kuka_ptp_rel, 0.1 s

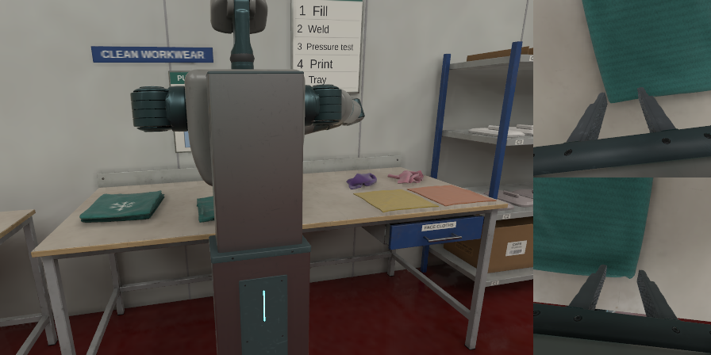R joints 85 41 -108 136 72 -78 98, 406 -169 877, 0 0 -100, -1 -100 0, 56. L joints 87 -9 -105 61 94 -76 -111, 633 -160 879, 0 0 -100, 2 100 0, 56. Torso joints 740. Base. Camera -855 128 1285, 95 -20 -24, -21 -98 -2

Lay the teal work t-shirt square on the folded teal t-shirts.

; hold
